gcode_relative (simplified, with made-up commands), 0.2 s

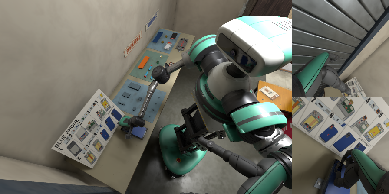R 529 -55 34, 3 -2 -100, 81 -59 4, 20, tips 17 22 107, 17 70 108, 6 45 64, -10 42 58, -21 41 52. L 333 321 686, 73 -55 -40, -61 -79 -3, 96, tips 15 12 123, 21 -106 124, 4 -106 125, -13 -107 122, -28 -104 102. Base. Camera 431 342 1000, -8 -55 -83, -98 17 -2

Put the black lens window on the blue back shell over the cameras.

T1 G91 G1 X0.2 Y0.0 Z-3.9 A0.1 B-0.2 C-0.3 S4.9
